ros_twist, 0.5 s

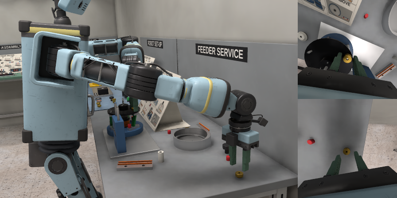R 522 -522 49, -1 0 -100, 27 -96 0, 41. L 281 -30 144, 0 1 -100, 15 -99 -1, 35. Base. Camera 57 -1256 494, 23 94 -24, 97 -25 -6

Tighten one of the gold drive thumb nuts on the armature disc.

right_twist: {linear: {x: 0.000, y: 0.000, z: 0.000}, angular: {x: 0.00, y: 0.00, z: 0.00}}
right_gripper: {position: 0.041}
left_twist: {linear: {x: 0.001, y: 0.000, z: 0.001}, angular: {x: 0.00, y: -0.01, z: 2.09}}
left_gripper: {position: 0.035}
cmd_vel: {linear: {x: 0.000, y: 0.000}, angular: {z: 0.000}}
